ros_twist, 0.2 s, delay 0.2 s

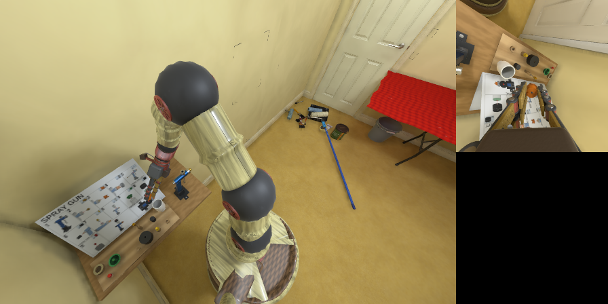R 489 126 233, 5 65 -76, -42 70 57, 23. Base. Camera 22 134 956, 37 -47 -80, -78 -62 0

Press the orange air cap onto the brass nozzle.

twist: {linear: {x: -0.009, y: -0.264, z: 0.030}, angular: {x: 0.66, y: 0.35, z: -0.31}}
gripper: {position: 0.015}
cmd_vel: {linear: {x: 0.000, y: 0.000}, angular: {z: 0.00}}
